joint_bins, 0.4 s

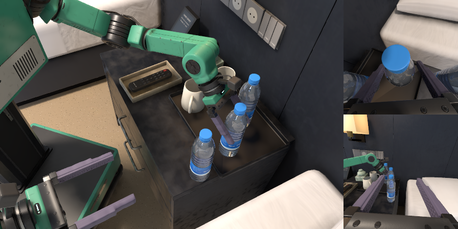R joints -17 58 11 118 -52 34 -67, 473 -157 329, 64 76 -10, 76 -65 -3, 80. L joints 44 28 -27 67 -134 59 -10, 661 167 129, 63 -22 -75, -33 -95 0, 80. Torso joints 487. Camera 633 -335 789, -20 59 -79, 95 32 0

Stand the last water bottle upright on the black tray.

128 128 128 128 128 128 128 255 115 147 140 173 132 153 142 254 128
